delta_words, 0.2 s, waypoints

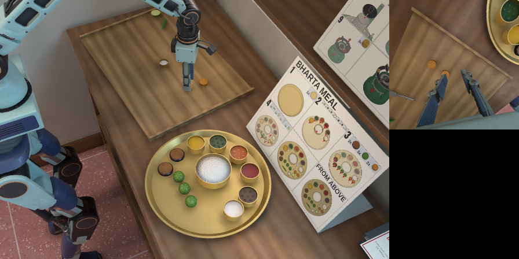R -28 1056 1040, -1 100 1, -17 1 -98, 43. Base. Camera 1151, -1 79 62, 100 1 0

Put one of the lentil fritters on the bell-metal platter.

R down 10 away 36 ccw 4 B500500500
